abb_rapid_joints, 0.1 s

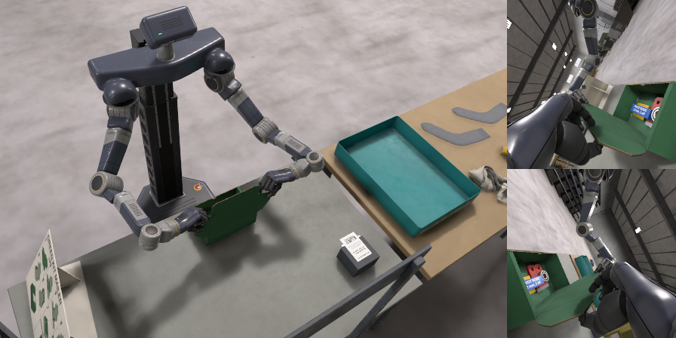R joints 35 65 -58 49 122 -93 -114, 569 -129 201, 21 61 -76, -46 75 47, 21, tips 15 22 125, 15 72 125, 6 43 74, -10 40 67, -22 39 59. L joints 25 59 -24 45 94 -108 -112, 571 147 201, 20 -61 -76, 47 74 -48, 13, tips 16 -27 123, 16 -66 125, 6 -44 73, -10 -40 65, -21 -39 59. Torso joints 589. Base. Camera 1281 -515 1528, -49 40 -77, 54 84 9
T_ROB_R: MoveAbsJ [35.2,65.2,-57.9,49.3,121.9,-92.9,-113.5], vmax, fine, tool0;
T_ROB_R: g_MoveTo 20.7;
T_ROB_R: Set_thumb [15.1,21.8,124.7];
T_ROB_R: Set_index [15.4,71.9,125.0];
T_ROB_R: Set_middle [6.2,43.2,73.9];
T_ROB_R: Set_ring [-9.9,40.3,66.5];
T_ROB_R: Set_little [-21.7,39.1,59.4];
T_ROB_L: MoveAbsJ [24.8,59.0,-23.8,45.0,94.1,-107.9,-112.0], vmax, fine, tool0;
T_ROB_L: g_MoveTo 12.7;
T_ROB_L: Set_thumb [15.9,-27.3,123.4];
T_ROB_L: Set_index [16.0,-66.2,124.6];
T_ROB_L: Set_middle [6.4,-43.8,73.5];
T_ROB_L: Set_ring [-9.7,-39.9,65.4];
T_ROB_L: Set_little [-21.3,-39.1,58.9];
Set_torso [589.4];
Set_base [0.0,0.0,0.0];

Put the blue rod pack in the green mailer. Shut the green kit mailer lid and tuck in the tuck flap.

T_ROB_R: MoveAbsJ [43.6,59.7,-60.9,63.9,118.7,-79.7,-103.6], vmax, fine, tool0;
T_ROB_R: g_MoveTo 21.2;
T_ROB_R: Set_thumb [14.4,21.3,124.2];
T_ROB_R: Set_index [15.3,72.1,125.0];
T_ROB_R: Set_middle [6.1,43.1,73.8];
T_ROB_R: Set_ring [-9.9,40.4,66.6];
T_ROB_R: Set_little [-21.5,39.1,59.2];
T_ROB_L: MoveAbsJ [30.0,50.1,-24.9,61.0,92.4,-97.9,-100.8], vmax, fine, tool0;
T_ROB_L: g_MoveTo 21.1;
T_ROB_L: Set_thumb [14.8,-21.7,124.0];
T_ROB_L: Set_index [14.8,-72.3,125.2];
T_ROB_L: Set_middle [6.4,-43.9,74.6];
T_ROB_L: Set_ring [-9.7,-39.9,66.6];
T_ROB_L: Set_little [-21.2,-39.3,60.0];
Set_torso [587.6];
